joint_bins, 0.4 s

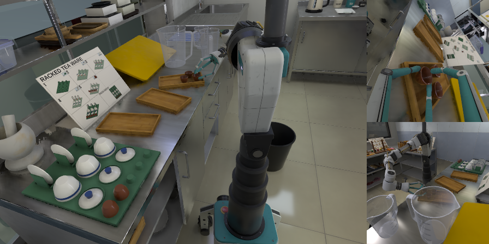R joints 121 130 -113 78 140 -84 -32, 248 -653 894, 72 57 -39, 69 -56 46, 37, tips 0 -29 199, 13 8 196, -25 19 199. Torso joints 336. Base. Camera 147 618 1475, 13 -80 -59, -99 -10 -9

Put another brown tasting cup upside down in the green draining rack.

110 128 153 151 131 127 150 37 128 125 129 131 130 129 125 129 129 128 128 128 128
